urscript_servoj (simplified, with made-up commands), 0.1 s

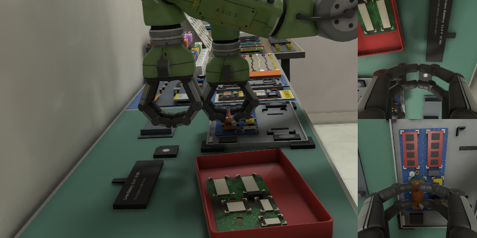R joints -42 4 44 57 125 136 -10, 430 89 27, 0 -9 -100, -100 1 0, 5, tips 19 -14 129, 18 8 128, -18 17 130, -18 -16 130. L joints 9 -1 55 57 124 142 -65, 529 266 76, 0 0 -100, 100 -2 0, 0, tips 18 9 130, 18 -4 130, -18 -6 130, -18 6 130. Torso joints 708. Base. Camera 419 1044 324, 12 -95 -29, -99 -10 -8
right: servoj([-0.7256, 0.0634, 0.7605, 0.9920, 2.1731, 2.3812, -0.1818])
right: rq_move(244)
right: set_thumb([0.019, -0.014, 0.129])
right: set_index([0.018, 0.008, 0.128])
right: set_middle([-0.018, 0.017, 0.130])
right: set_ring([-0.018, -0.016, 0.130])
left: servoj([0.1504, -0.0219, 0.9602, 0.9872, 2.1688, 2.4847, -1.1415])
left: rq_move(255)
left: set_thumb([0.018, 0.009, 0.130])
left: set_index([0.018, -0.004, 0.130])
left: set_middle([-0.018, -0.006, 0.130])
left: set_ring([-0.018, 0.006, 0.130])
set_torso([0.708])
set_base([0.000, 0.000, 0.0000])

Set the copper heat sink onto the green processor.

right: servoj([-0.7260, 0.0630, 0.7591, 0.9914, 2.1728, 2.3803, -0.1811])
right: rq_move(255)
right: set_thumb([0.019, -0.007, 0.125])
right: set_index([0.018, -0.002, 0.122])
right: set_middle([-0.018, 0.003, 0.122])
right: set_ring([-0.018, -0.002, 0.122])
left: servoj([0.1504, -0.0221, 0.9610, 0.9871, 2.1684, 2.4854, -1.1420])
left: rq_move(254)
left: set_thumb([0.018, 0.007, 0.130])
left: set_index([0.018, -0.002, 0.129])
left: set_middle([-0.018, -0.005, 0.129])
left: set_ring([-0.018, 0.004, 0.129])
set_base([0.000, 0.000, -0.0001])
